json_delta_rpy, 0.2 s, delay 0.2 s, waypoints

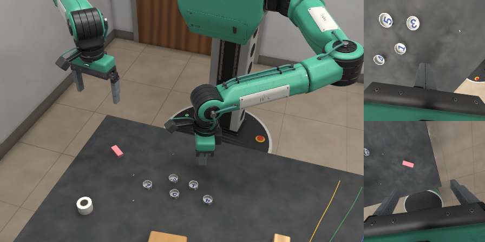R 693 -136 987, 0 0 -100, 0 -100 0, 110. L 676 182 845, 0 0 -100, -91 -43 0, 0. Camera 1350 430 1630, -68 -32 -67, -43 90 1

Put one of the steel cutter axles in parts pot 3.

{"right": {"position": {"x": 0.4, "y": 0.2, "z": 0.4}, "rotation": {"roll": 0.1, "pitch": 0.0, "yaw": 0.0}}, "left": {"position": {"x": 58.0, "y": -48.8, "z": -7.5}, "rotation": {"roll": 0.1, "pitch": -0.2, "yaw": -16.5}}}
